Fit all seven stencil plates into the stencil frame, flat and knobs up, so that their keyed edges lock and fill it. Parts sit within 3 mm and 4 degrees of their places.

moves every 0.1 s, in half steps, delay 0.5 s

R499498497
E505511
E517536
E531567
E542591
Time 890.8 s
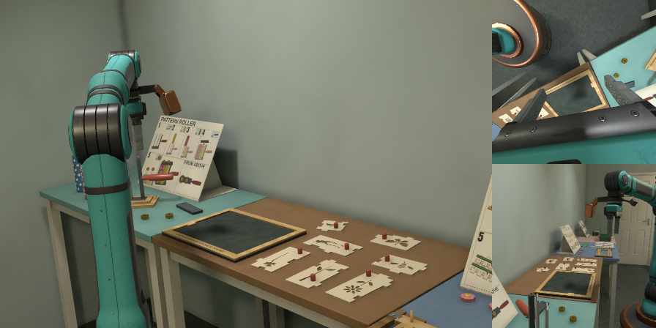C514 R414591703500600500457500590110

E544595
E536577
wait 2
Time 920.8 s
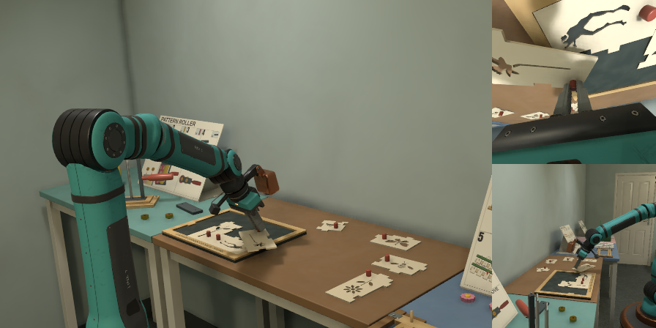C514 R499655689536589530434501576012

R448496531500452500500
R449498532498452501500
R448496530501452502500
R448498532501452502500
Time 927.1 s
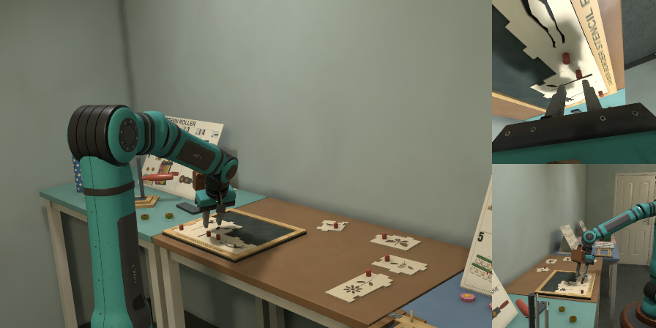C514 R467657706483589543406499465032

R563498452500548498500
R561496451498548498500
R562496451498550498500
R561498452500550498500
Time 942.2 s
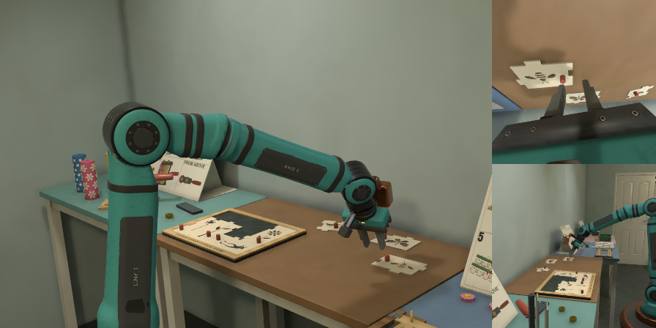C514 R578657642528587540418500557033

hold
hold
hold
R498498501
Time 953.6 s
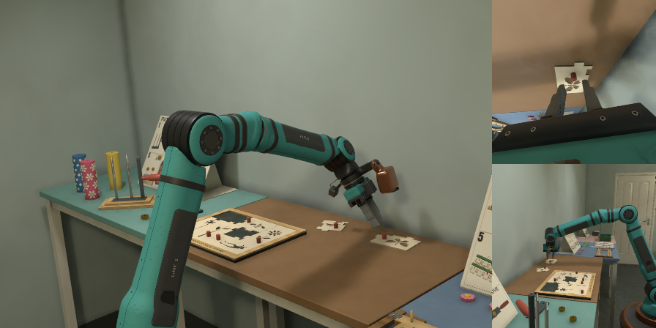C514 R587657684545586476548500588032

R508510493
hold
hold
R499498498500500500468
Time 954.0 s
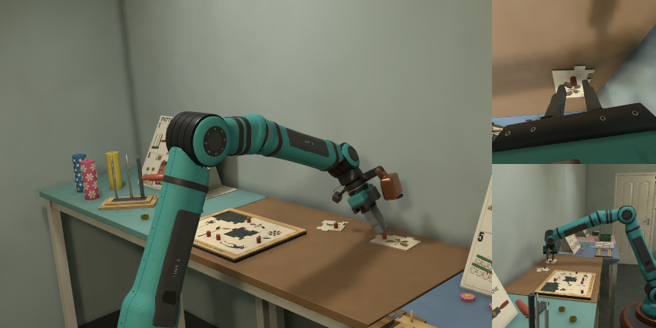C514 R589664683544587476548500588032

hold
hold
R499496498
hold
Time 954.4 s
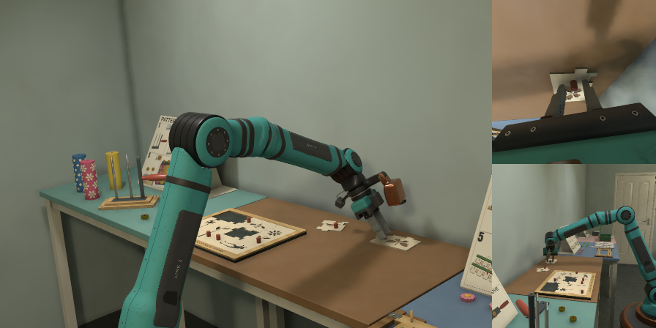C514 R591666682544587476548500588032

hold
R497478499
R494460501502496499500
R482444510502484499500
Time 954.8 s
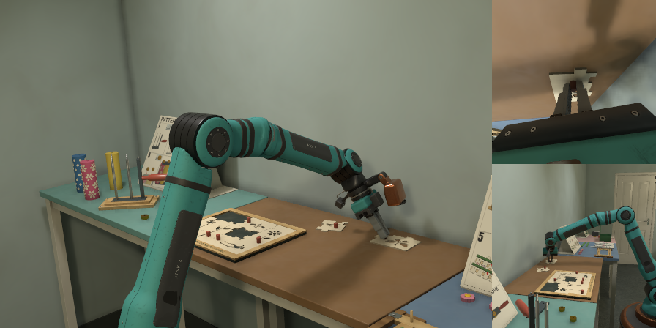C514 R591666682544587476548500588011

R467444518500470500500
R455454527500460500500
R447466533500454500500
R445480535502452499500
R444490535502450499500
R444496535502450500500
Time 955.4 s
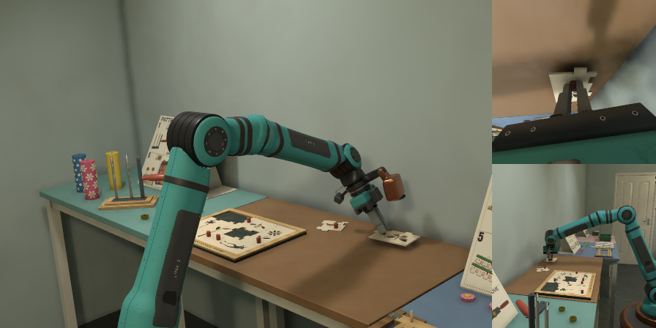C514 R589660683545587479543500590011

R443498536500450500500
R440496536500452500500
R442496535500452500500
R441498535502450500500
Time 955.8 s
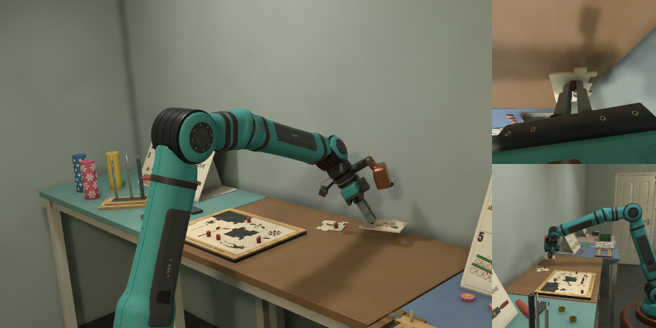C514 R581655689549586491518500598011

R440496535502450500500
R439496535502450500500
R439496533502450501500
R439496534502450501500
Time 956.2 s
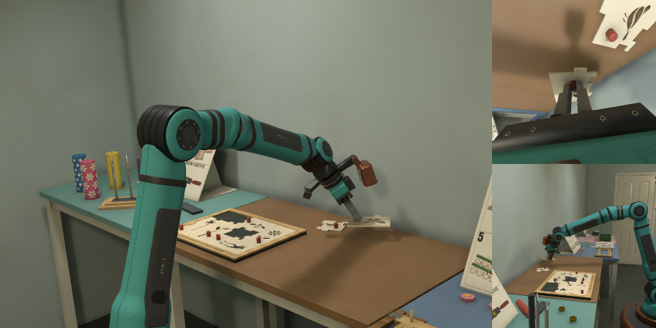C514 R571655696550586505488501599011

R439498535502450501500
R439498534500452500500
R439498533500452500500
R438496533502450501500
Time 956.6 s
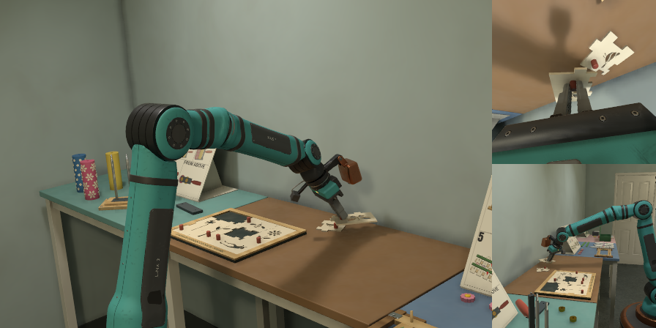C514 R561655702547586520460501592011

R436496534501450501500
R437496532501450501500
R437498533501450502500
R435498533501450502500
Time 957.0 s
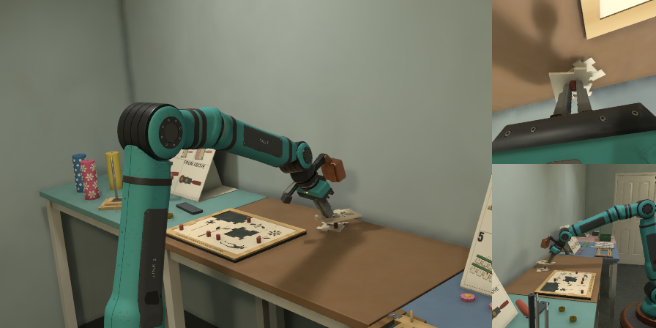C514 R550655708539586532435501576011

R436498533499450503500
R435496532501450502500
R437496530501450502500
R436496529501450502500
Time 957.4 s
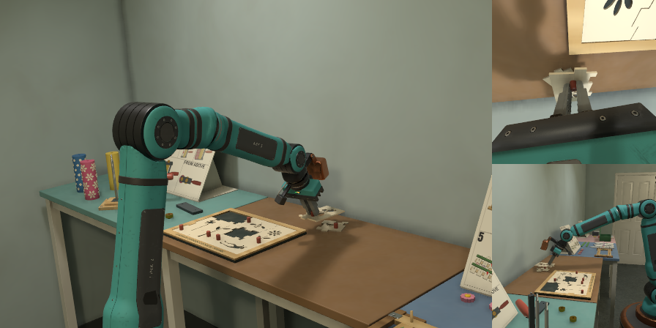C514 R540655714528586542416501554011

R435496530500450502500
R434498531500450502500
R434498530500450502500
R434498529500450502500
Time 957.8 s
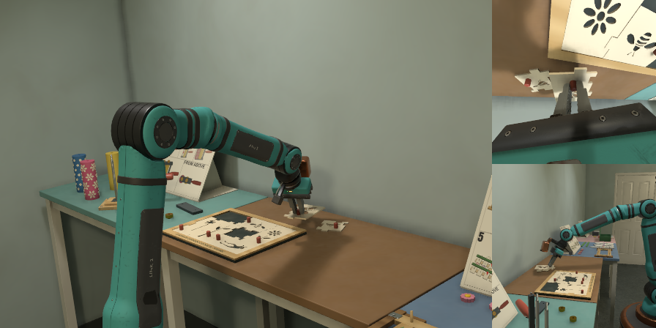C514 R529655720514586548404501527011

R436496528500450502500
R436496528500450502500
R435496527500450502500
R436496527501450502500
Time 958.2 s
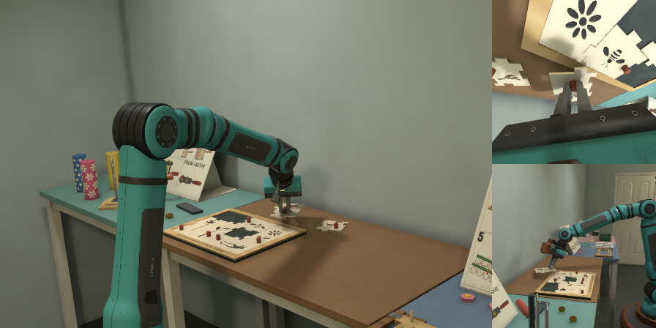C514 R518655726499586550400501498011

R435498527501450503500
R436496526502450501500
R438496525500450500500
R438498526500450500500
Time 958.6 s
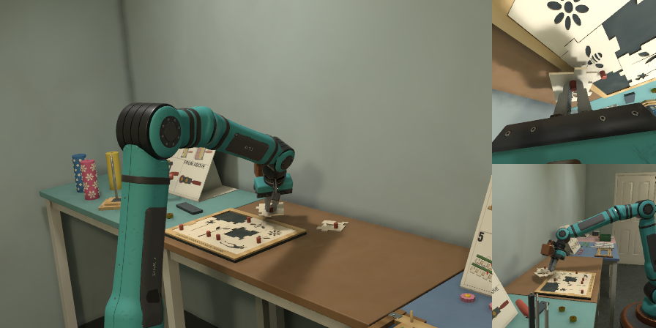C514 R507655731485587548405500469011

R438500526499452502500
R443510522500456503500
R450520518500460503500
R464530513501472502500
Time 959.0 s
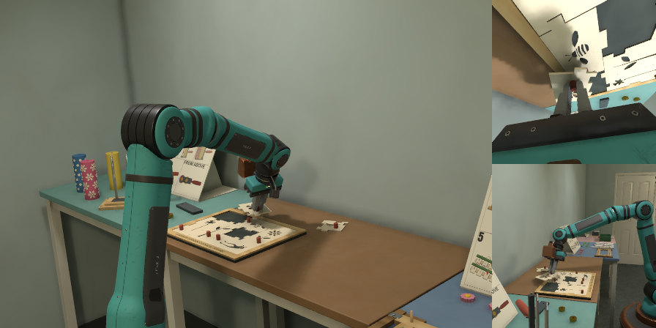C514 R497655735472586541418501443011

R478534507500482500500
R490524502
hold
hold
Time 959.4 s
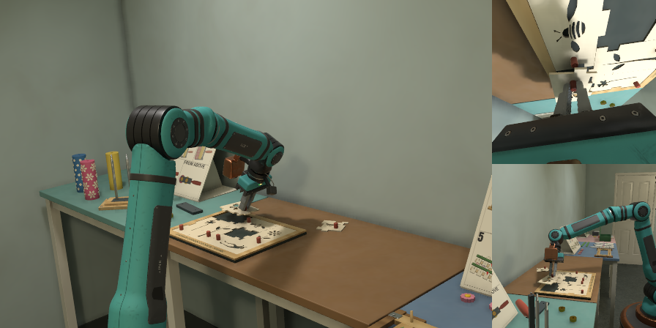C514 R486656740461586532437500422011

hold
R502498499
R503498501
hold
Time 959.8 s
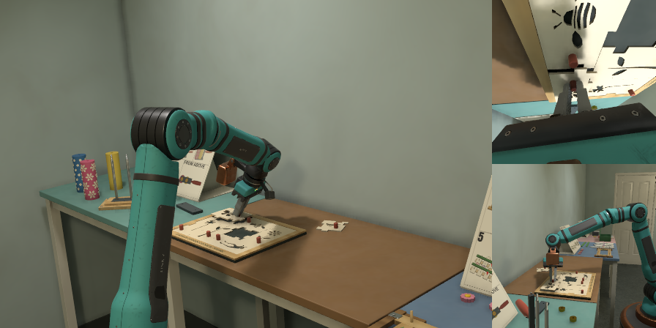C514 R483661742458586527446500416012

R502500499
R501504497
R499508498
R499506498
R499504498
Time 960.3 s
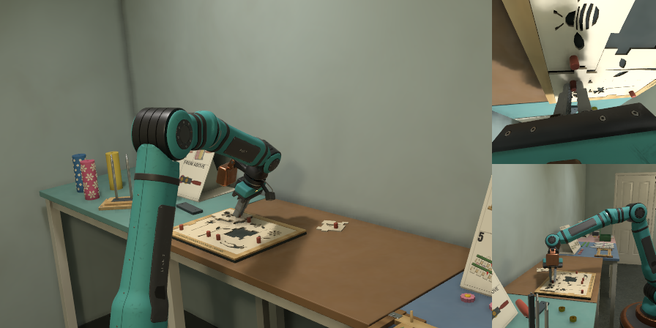C514 R483662742458586527446500416011

hold
hold
hold
R499498498500500500513
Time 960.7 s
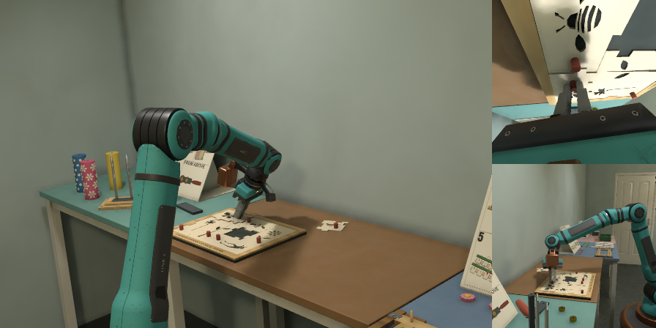C514 R483663742458586527446500416011

hold
hold
hold
R501494497500500500508
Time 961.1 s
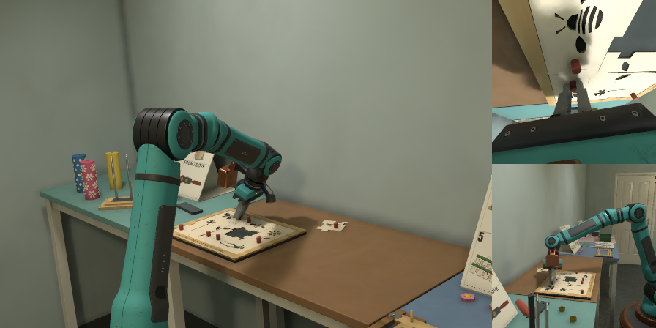C514 R483664742457586527446500416011

R502480496
R510466494500502500500
R536458482500508500500
R569460467500514500500
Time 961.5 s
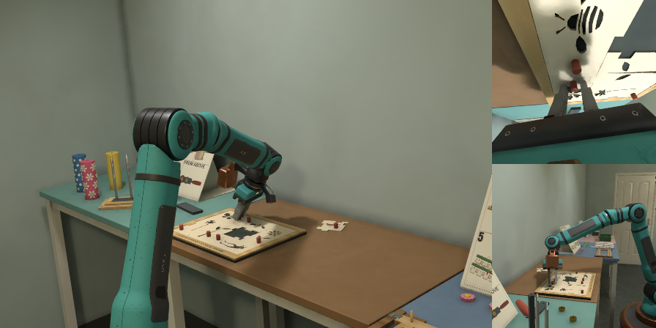C514 R483664742457586527446500416024

R602472454499518498500
R620484445499522498500
R627492443499524498500
R629496441499526498500
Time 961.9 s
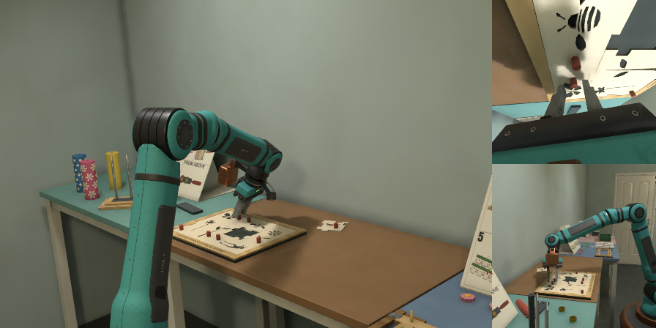C514 R485660741458586528445500417032

R631496441500524497500
R631498439500524497500
R632498440500524497500
R631498440499526499500
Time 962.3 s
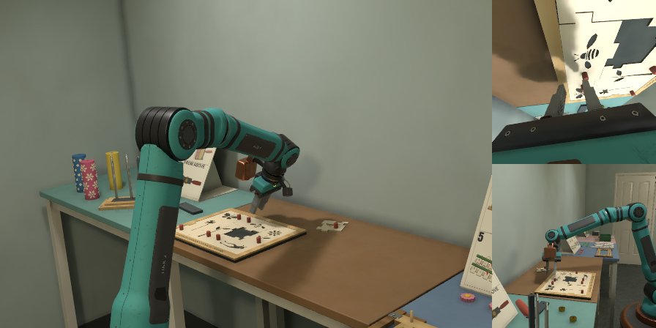C514 R504657733462587532435499424032

R632498441498526499500
R631498441498526499500
R621498446500522497500
R604498453499520497500
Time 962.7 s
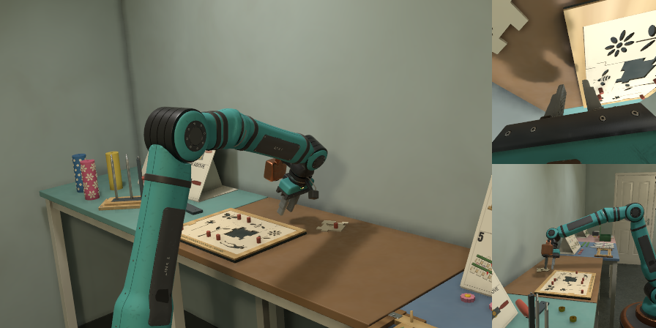C514 R526656723467587537425500434032

R578500465499514497500
R553502474498510499500
R530504485500506500500
hold
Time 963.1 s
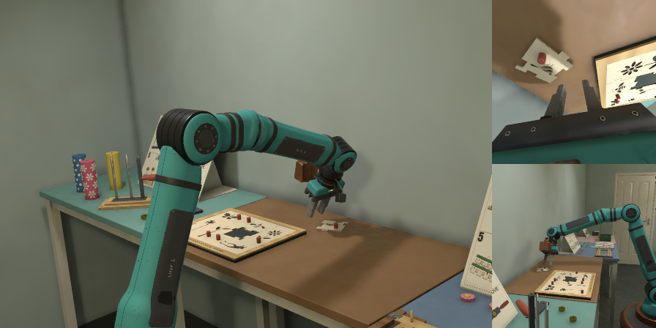C514 R549657714473587541416500446032

hold
hold
R495510504
R492524511
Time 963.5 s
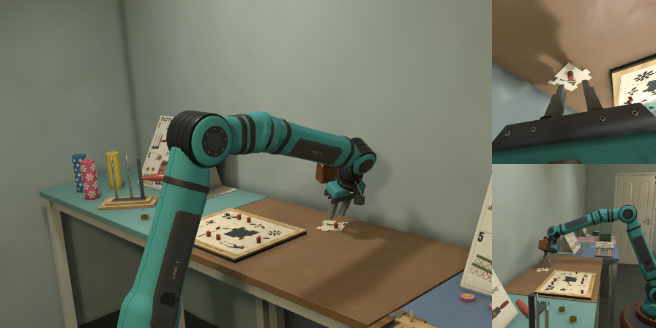C514 R560657709476587543412500452032

R489536517501500498500
R489536517
R490528515
R493520510
R497510505500500500500
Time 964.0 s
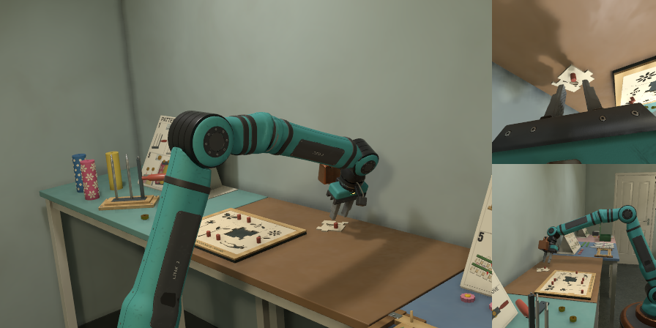C514 R560658709477587543412500452032

R497504501
hold
hold
R499496497500500500468
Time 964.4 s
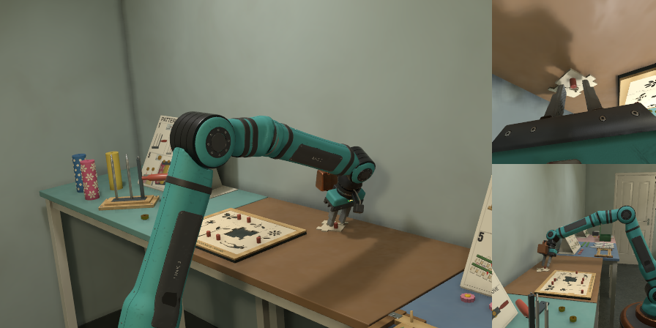C514 R558665712477587543412501452032

hold
hold
hold
hold
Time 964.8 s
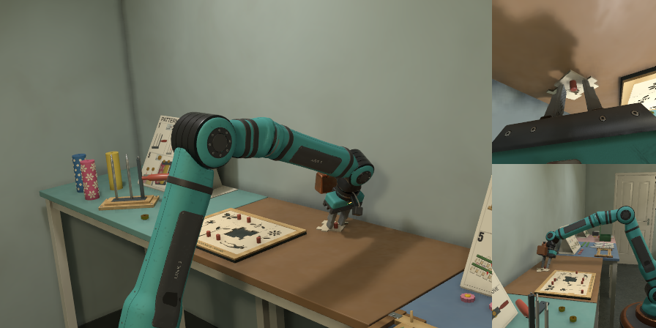C514 R558666713477587543412501452032

hold
R498480499
R494462499500504500500
R479446497500516500500
R462442498500528500500
R447452498501538498500
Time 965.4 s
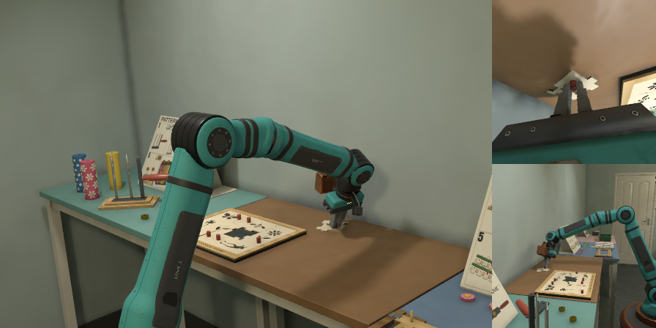C514 R558666713477587543412500452011

R439466499501544498500
R436480499501546498500
R435488499502548501500
R435494497502548500500
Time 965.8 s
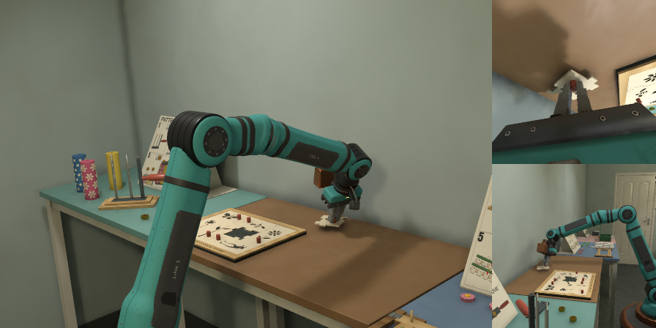C514 R555659713480587544409500459011

R436496496502548500500
R434498497500548500500
R434496497500548500500
R436496496500548500500
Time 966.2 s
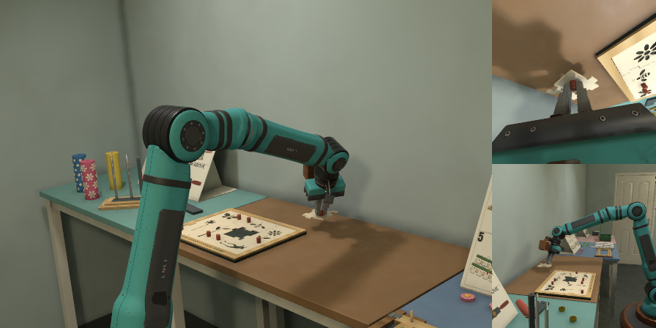C514 R545655713493588548401501485011

R435496495500546498500
R434496496500546500500
R434496496500548500500
R435496496502548499500
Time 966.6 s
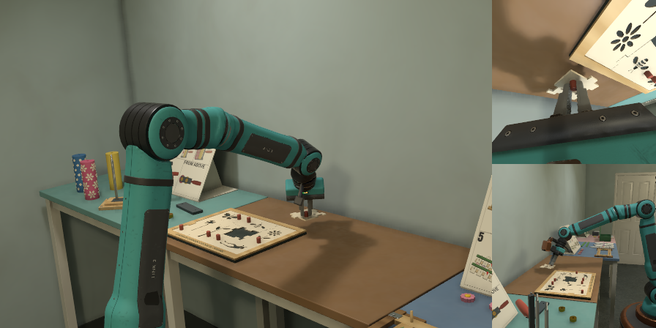C514 R534655713507587548401500514011

R434498494500548500500
R435496494500548500500
R434496492500548500500
R434496494500548500500
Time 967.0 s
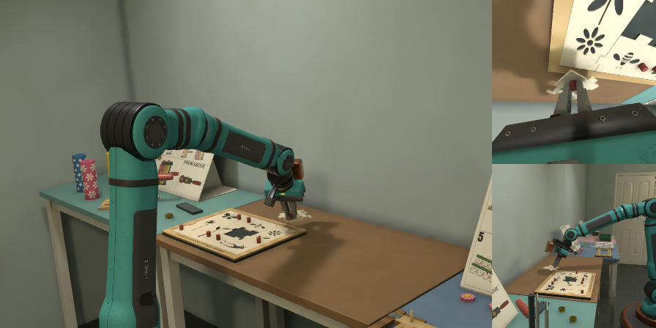C514 R523655713520588544409501540011

R433496491500548500500
R434496492500550500500
R433498491500550500500
R432498493500548500500
